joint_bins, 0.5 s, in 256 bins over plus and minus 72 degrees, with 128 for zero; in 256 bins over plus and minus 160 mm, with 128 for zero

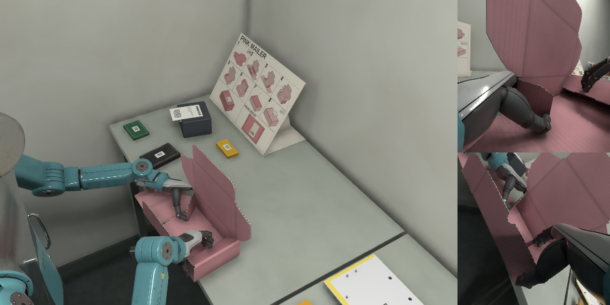R joints 33 21 -45 117 11 -79 21, 483 -70 50, 19 -6 -98, 86 50 14, 82, tips 14 1 125, 21 97 126, 5 98 125. L joints 30 23 -25 72 105 -40 -29, 563 98 19, 2 -85 -53, -92 19 -34, 57, tips 22 -12 120, 21 -84 125, 4 -84 125. Torso joints 294. Base. Camera 224 -707 1037, 37 65 -66, 87 -49 0

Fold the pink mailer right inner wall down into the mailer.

134 146 129 125 171 149 97 210 130 127 128 128 127 128 128 129 128 128 128 128 128 128 128 128 170 128 128 128 128 127 129 128 128 128 128 128 128 128
